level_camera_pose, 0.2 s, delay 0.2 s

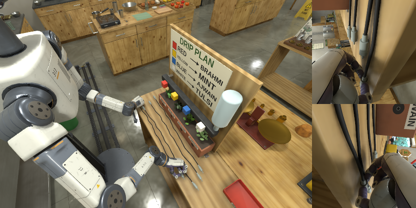R 97 879 205, 37 65 -67, 87 0 49, 1, tips 18 35 106, 19 59 108, 6 44 65, -9 40 58, -21 40 53. L -199 881 749, -37 65 66, -87 0 -49, 2, tips 18 -35 106, 18 -59 108, 6 -44 65, -9 -40 58, -21 -40 53. Base. Camera 885, -4 77 64, 100 5 0
R524720301537565433587500549001t500500500i500500500m500500500r500500500l500500500 L450720437463565566413500451002t500500500i500500500m500500500r500500500l500500500 B500500500

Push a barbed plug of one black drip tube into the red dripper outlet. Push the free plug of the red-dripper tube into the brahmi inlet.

R520712304542564436583500555000t500507496i501491495m500501498r500501498l500501498 L453707433470565570408500460000t501493496i502509495m500499497r500499498l500499498
